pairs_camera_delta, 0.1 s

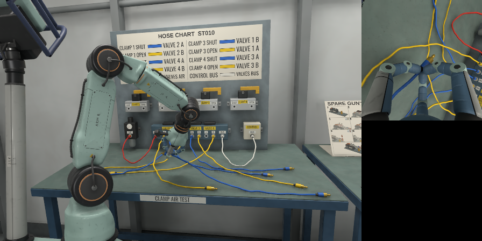R -52 149 1097, -34 76 55, 25 -48 84, 5, tips 0 -11 133, 10 6 129, -6 6 134. Base. Camera 463, -4 -98 -19

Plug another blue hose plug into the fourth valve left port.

position x=+14 y=-15 z=+27 rotation rx=+1.9 ry=+8.7 rz=+2.1 grip=-5 thumb thumb_x=+0 thumb_y=+3 thumb_z=-2 index index_x=+1 index_y=+1 index_z=+1 middle middle_x=+5 middle_y=-6 middle_z=-5 | base forward=+0 left=+0 turn_left=+0.0
